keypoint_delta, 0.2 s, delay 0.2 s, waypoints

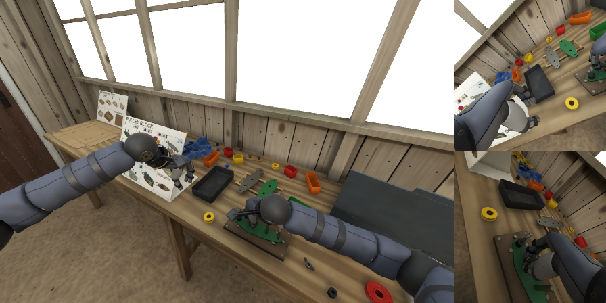R 85 531 377, 0 100 0, -15 0 99, 8, tips 16 35 124, 24 58 125, 6 58 125, -10 43 56, -22 42 51. L -150 404 444, 0 100 0, -44 0 -90, 25, tips 15 -26 125, 24 -67 125, 7 -67 125, -10 -40 66, -22 -39 59. Base. Head 1 32. Camera 1417, 0 53 85, 100 0 0

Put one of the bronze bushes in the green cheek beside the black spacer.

R500500500501500495500500504t500498500i500503500m500503500r500500500l501499501 L500500500499499495502499504t500501500i500501500m500500500r500500500l500500500 B500500500
